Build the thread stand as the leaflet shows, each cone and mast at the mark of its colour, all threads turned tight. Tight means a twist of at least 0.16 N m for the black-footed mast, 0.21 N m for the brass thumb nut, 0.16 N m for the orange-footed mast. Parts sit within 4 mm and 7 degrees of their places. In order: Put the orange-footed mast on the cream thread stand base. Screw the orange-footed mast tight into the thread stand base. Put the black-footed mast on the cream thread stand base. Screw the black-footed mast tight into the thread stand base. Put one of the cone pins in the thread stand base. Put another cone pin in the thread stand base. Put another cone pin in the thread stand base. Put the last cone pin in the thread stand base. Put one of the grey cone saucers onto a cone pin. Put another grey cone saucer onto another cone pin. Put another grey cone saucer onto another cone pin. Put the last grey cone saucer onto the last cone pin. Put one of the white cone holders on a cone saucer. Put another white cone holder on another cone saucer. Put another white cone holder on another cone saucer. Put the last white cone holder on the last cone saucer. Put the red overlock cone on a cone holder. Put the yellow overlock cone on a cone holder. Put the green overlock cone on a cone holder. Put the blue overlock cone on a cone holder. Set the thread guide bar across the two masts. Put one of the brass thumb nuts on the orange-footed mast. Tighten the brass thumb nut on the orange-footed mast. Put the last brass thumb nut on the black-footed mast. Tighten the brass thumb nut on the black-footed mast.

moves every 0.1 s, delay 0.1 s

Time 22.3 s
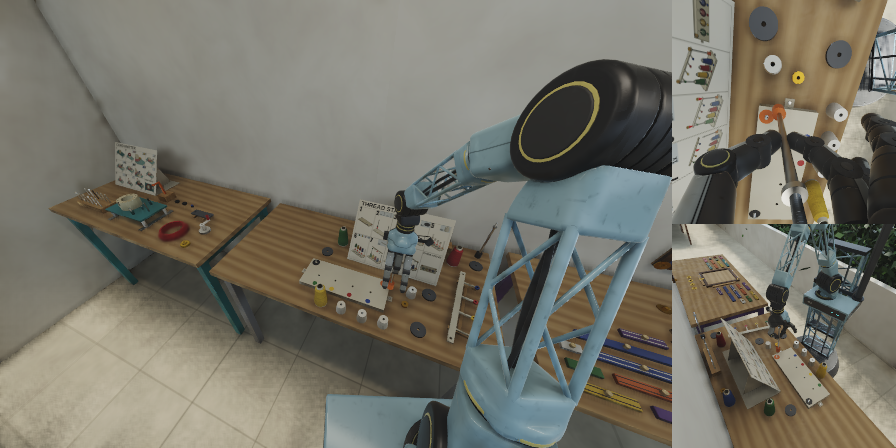C540 R558668391498600491477491403003t500486675i530598675m500512677r470598675e572520312

R493499513501491500500
R496500508500494500500
R498499503
hold
hold
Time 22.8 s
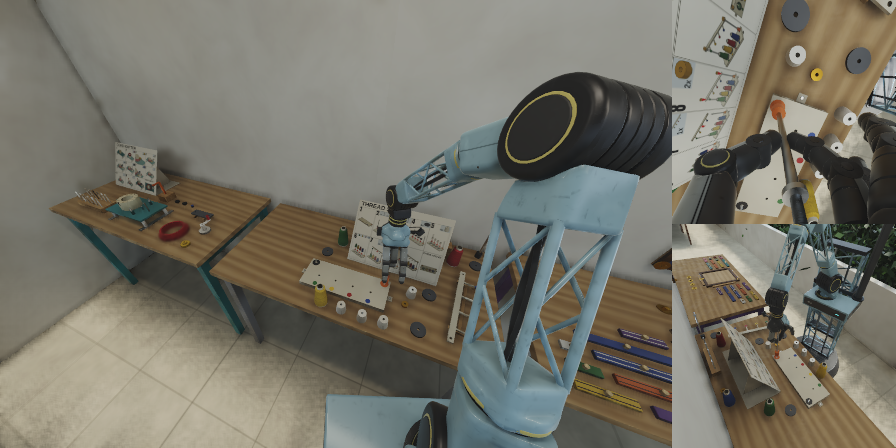C540 R555667397500600491492491401003t500486675i530595676m500512677r470595676e573522317

hold
hold
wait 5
R500501500
R499503500
R499506500
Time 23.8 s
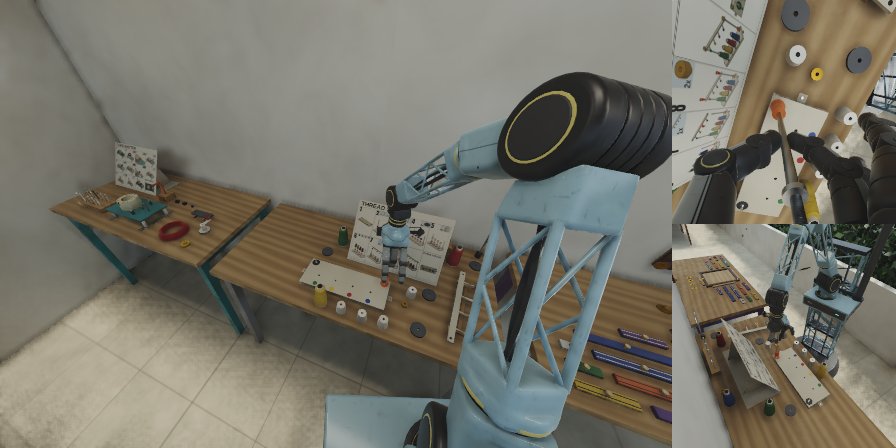C540 R555668397500600492492492401003t500486675i530595676m500512677r470595676e573522317

R500507500
R501508500
R500507500
R500504500
hold
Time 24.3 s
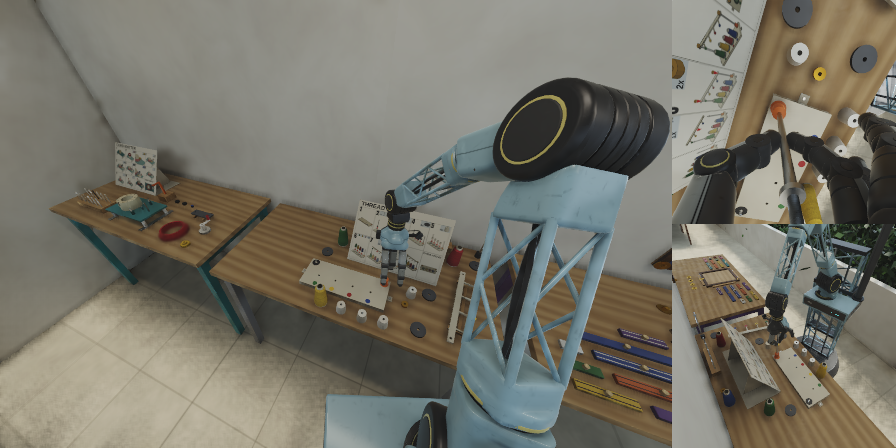C540 R554672398500600492492492401003t500486675i530595676m500512677r470595676e573524320

hold
R500500499503500500500
R501500499506500500500
R501500499506500500500
R501501500505502500500
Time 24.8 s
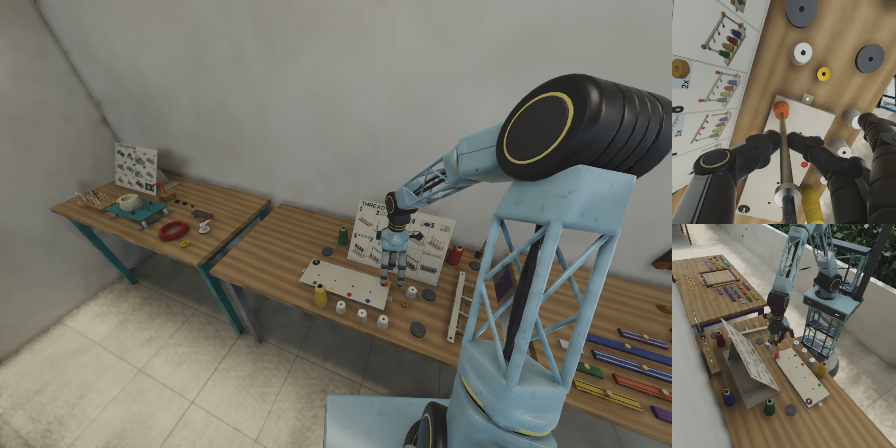C540 R555672398499600497492497400003t500485675i530595676m500512677r470595676e573523318

R501501500503511499500
R501500500501523499500
R501501500500535500500e484498500
R501500500500543500500
R500500500500547500500
